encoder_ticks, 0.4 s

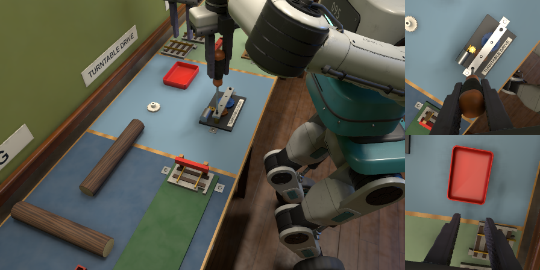R joints 85 53 -74 90 87 -102 -30, 500 -320 929, 0 0 -100, 92 -40 0, 40. L joints 112 11 -94 93 111 -89 12, 401 -13 994, 0 0 -100, -94 -35 -1, 29. Torso joints 311. Base. Camera 450 640 1455, -1 -68 -73, -100 3 -2
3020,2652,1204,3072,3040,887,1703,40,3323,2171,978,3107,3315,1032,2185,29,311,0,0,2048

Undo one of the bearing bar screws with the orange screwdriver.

3019,2652,1204,3070,3040,887,1702,40,3377,2166,909,3109,3370,1091,2765,0,312,0,0,2048
